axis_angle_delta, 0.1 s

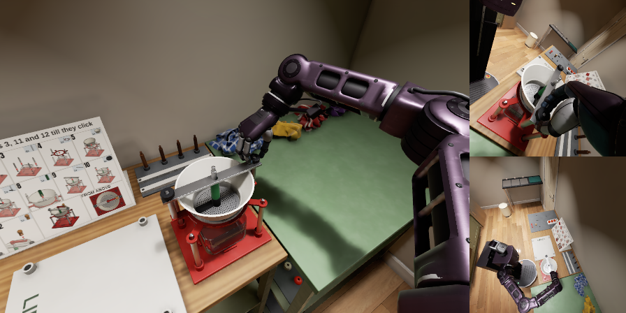R 498 -161 257, 0 1 -100, -24 97 1, 23, tips 14 20 105, 20 56 106, 6 56 106, -9 34 55, -18 33 50. Base. Head -14 41. Camera 134 -23 594, 73 -18 -66, -24 -97 0

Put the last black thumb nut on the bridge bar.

position: -0.1 0.0 -0.1; rotation: -0.06 0.03 -1.00 7.0; gripper: 0.8; thumb: -0.1 0.5 -0.1; index: -0.1 -0.3 -0.1; middle: 0.0 -0.3 -0.1; little: 0.0 0.0 -0.1
base: 0.0 0.0 0.0
